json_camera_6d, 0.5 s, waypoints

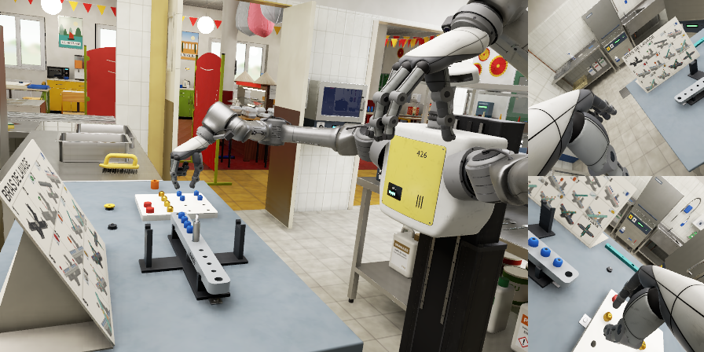R -238 24 1276, -9 97 23, -88 3 -47, 16, tips 15 28 134, 16 74 136, 7 47 79, -11 44 71. L 210 -64 599, -9 97 23, 92 -1 38, 104, tips 9 10 133, 25 -112 135, 7 -113 135, -11 -113 131. Base. Camera 440, 9 -97 -23
{"right": {"position": [-0.238, 0.024, 1.276], "rotation": [0.462, 0.244, -0.852, -0.882, 0.030, -0.470], "gripper": 0.016, "thumb": [0.015, 0.028, 0.134], "index": [0.016, 0.074, 0.136], "middle": [0.007, 0.047, 0.079], "ring": [-0.011, 0.044, 0.071]}, "left": {"position": [0.210, -0.064, 0.599], "rotation": [-0.375, -0.244, 0.894, 0.923, -0.009, 0.385], "gripper": 0.104, "thumb": [0.009, 0.010, 0.133], "index": [0.025, -0.112, 0.135], "middle": [0.007, -0.113, 0.135], "ring": [-0.011, -0.113, 0.131]}, "base": [0.000, 0.000, 0.000]}

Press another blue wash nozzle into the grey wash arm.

{"right": {"position": [-0.265, 0.021, 1.386], "rotation": [0.456, 0.239, -0.857, -0.886, 0.035, -0.462], "gripper": 0.016, "thumb": [0.015, 0.028, 0.134], "index": [0.016, 0.073, 0.135], "middle": [0.007, 0.047, 0.079], "ring": [-0.011, 0.044, 0.071]}, "left": {"position": [0.210, -0.064, 0.600], "rotation": [-0.375, -0.243, 0.895, 0.923, -0.009, 0.385], "gripper": 0.104, "thumb": [0.009, 0.010, 0.133], "index": [0.025, -0.112, 0.135], "middle": [0.007, -0.113, 0.135], "ring": [-0.011, -0.113, 0.131]}, "base": [0.000, 0.000, 0.000]}
